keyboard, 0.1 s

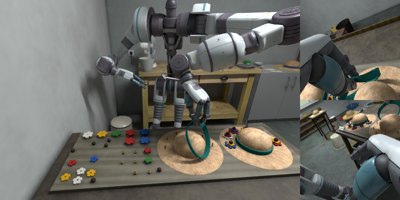R -85 339 1051, 58 62 53, 65 5 -76, 119, tips 21 -14 152, 30 130 154, 6 130 155. L 195 356 571, 8 99 -11, -53 14 83, 0, tips 21 -47 154, 34 -65 156, 9 -65 155. Base. Camera 541, 0 41 91, 100 1 0

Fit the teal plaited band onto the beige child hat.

L> a5 f9 w6 i1
